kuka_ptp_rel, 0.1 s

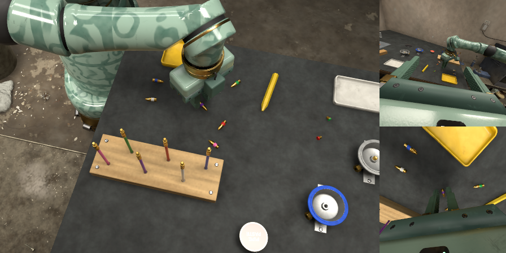R joints 101 5 -90 60 120 -106 87, 615 -22 25, 1 0 -100, -2 100 0, 18. L joints -4 60 36 139 119 -45 172, 454 257 240, 66 -74 -10, -74 -67 6, 110. Torso joints 206. Camera 861 -238 627, -32 24 -92, 60 80 0

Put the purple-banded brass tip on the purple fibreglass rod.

R: PTP_REL {A1 -0.28, A2 -0.07, A3 0.01, A4 -0.32, A5 -0.33, A6 0.23, A7 -0.35}
